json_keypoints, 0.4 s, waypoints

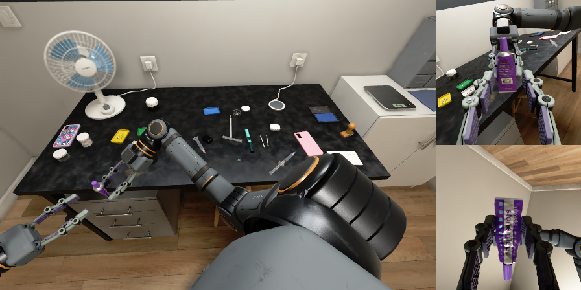R 537 -55 902, 8 88 -47, -98 -2 -20, 39. L 525 34 930, -1 -100 -2, -97 1 -26, 42. Camera 107 -58 1415, 45 -50 -74, -74 -67 0
{"right": {"points": [527.3, -160.7, 958.5, 565.8, -54.9, 907.6, 508.3, -56.1, 895.6]}, "left": {"points": [526.1, 153.7, 932.5, 495.5, 34.1, 922.0, 555.4, 33.4, 938.1]}}

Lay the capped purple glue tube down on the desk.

{"right": {"points": [563.2, -246.5, 936.1, 607.1, -151.7, 871.2, 564.5, -167.6, 841.7]}, "left": {"points": [530.8, 155.6, 949.7, 511.9, 40.5, 907.7, 548.4, 33.1, 957.6]}}
